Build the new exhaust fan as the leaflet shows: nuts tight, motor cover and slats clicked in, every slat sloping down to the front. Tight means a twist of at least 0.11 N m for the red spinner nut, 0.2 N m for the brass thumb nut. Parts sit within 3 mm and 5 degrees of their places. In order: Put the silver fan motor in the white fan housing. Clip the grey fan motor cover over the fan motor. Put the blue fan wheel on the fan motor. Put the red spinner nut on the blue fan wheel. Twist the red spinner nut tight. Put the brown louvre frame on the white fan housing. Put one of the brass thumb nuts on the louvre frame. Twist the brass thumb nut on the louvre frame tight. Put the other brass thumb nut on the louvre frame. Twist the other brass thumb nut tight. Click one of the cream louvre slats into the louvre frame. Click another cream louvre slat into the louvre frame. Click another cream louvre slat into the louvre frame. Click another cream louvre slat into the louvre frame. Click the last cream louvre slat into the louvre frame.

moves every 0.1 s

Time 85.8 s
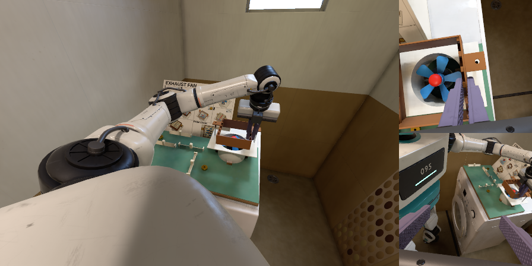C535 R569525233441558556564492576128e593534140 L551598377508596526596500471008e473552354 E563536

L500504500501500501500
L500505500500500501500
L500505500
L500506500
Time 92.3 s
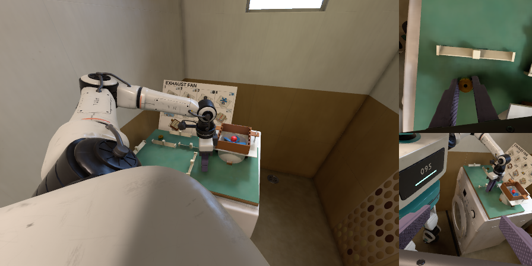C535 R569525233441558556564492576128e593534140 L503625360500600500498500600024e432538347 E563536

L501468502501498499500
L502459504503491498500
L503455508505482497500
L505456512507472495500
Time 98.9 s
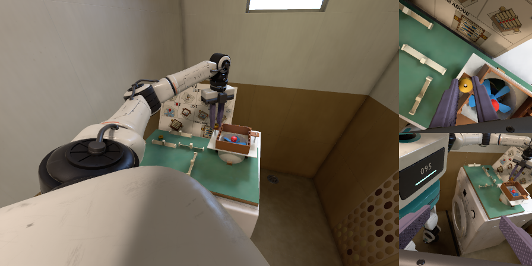C535 R569525233441558556564492576128e593534140 L516597397500600500595500532024e456547355 E563536

L501503500500559500500
L501503500500559500500
L501503500500560500500
L501503500500556500500
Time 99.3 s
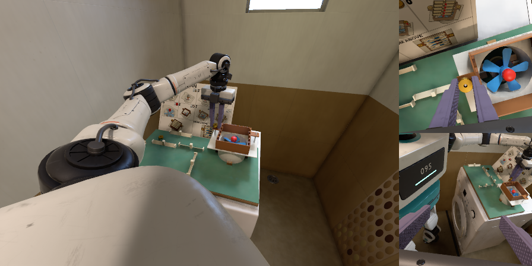C535 R569525233441558556564492576128e593534140 L516597397500600500585500448024e456547355 E563536

L501503500500535500500
hold
hold
L501502500500501500500
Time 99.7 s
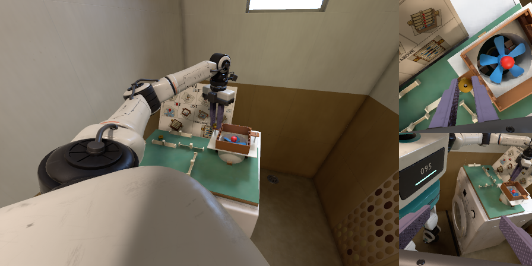C535 R569525233441558556564492576128e593534140 L516597397500600500573500432024e456547355 E563536

hold
hold
L500503500500500500512
hold
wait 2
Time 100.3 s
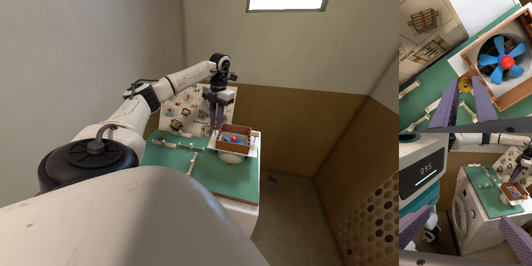C535 R569525233441558556564492576128e593534140 L516597397500600500573500432032e456546355 E563536

hold
L501500500
L500499500500496500500
L500499500500476500500
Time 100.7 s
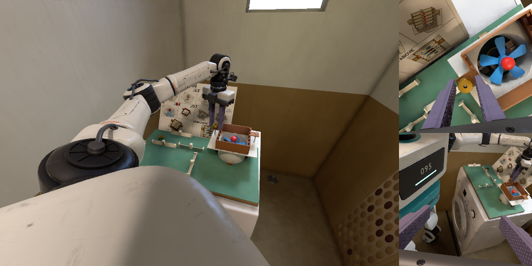C535 R569525233441558556564492576128e593534140 L516597397500600500577500437036e456547355 E563536

L500500500500454500500
L500500500500444500500
L500500500500442500500e499498500
L500500500500442500500
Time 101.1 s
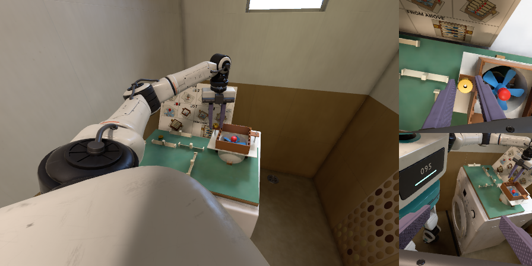C535 R569525233441558556564492576128e593534140 L516597397500600500599500515036e456546355 E563536

L500500500500442499500
L500500500500442499500
L500500500499442500500
L500500500499443500500
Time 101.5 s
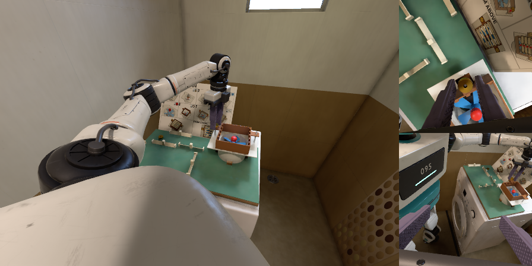C535 R569525233441558556564492576128e593534140 L516597397500600500552500585036e456547355 E563536

L500500500500443500500
L500500500500442500500
L500500500500442500500
L500500500500442500500
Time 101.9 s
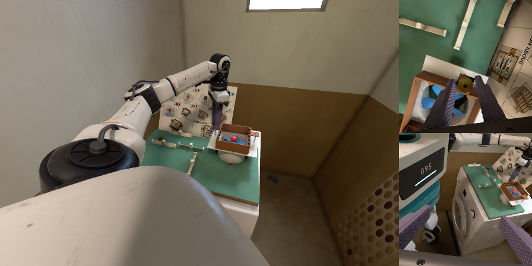C535 R569525233441558556564492576128e593534140 L516597397500600500469500595036e457547355 E563536

L500500499500442500500
L500500499500442500500
L500500500500442500500
L500500500500442500500
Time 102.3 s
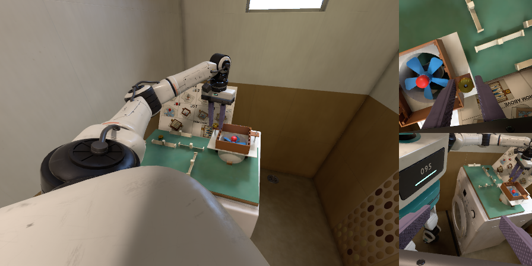C535 R569525233441558556564492576128e593534140 L516597397500600500407500537036e457548355 E563536

L500500500500446500464
L500500500500467500500
L500500500500488500500
hold
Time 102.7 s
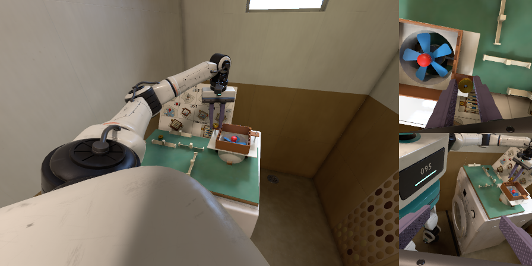C535 R569525233441558556564492576128e593534140 L516597397500600500400500497025e457548354 E563536

hold
hold
L500500500500504500500
L500500500500525500500
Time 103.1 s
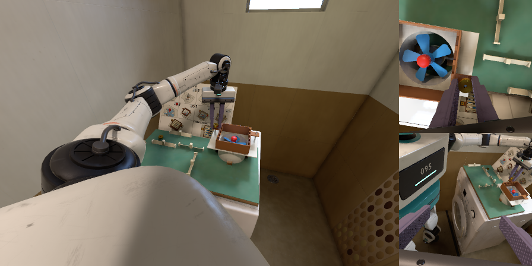C535 R569525233441558556564492576128e593534140 L516597397500600500400500504024e457548354 E563536

L500500500500546500500
L500500500500556500500
L501500501500558500500
L501500501500558500500
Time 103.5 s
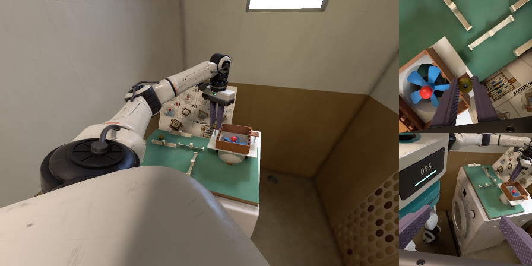C535 R569525233441558556564492576128e593534140 L516597397500600500436500576024e457548355 E563536

L501500500500558500500
L500500500500558500500
L500500500500558500500
L500500500500558500500
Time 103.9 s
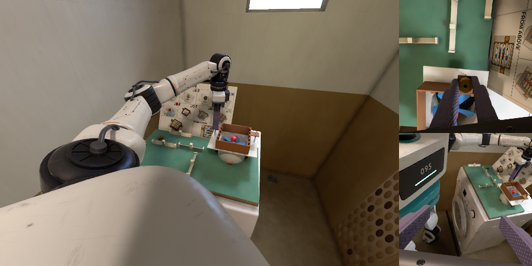C535 R569525233441558556564492576128e593534140 L516597397500600500517500599023e457548355 E563536

L500500500500558500500
L501500500500558500500
L501500500500558500500
L501500500500558500500
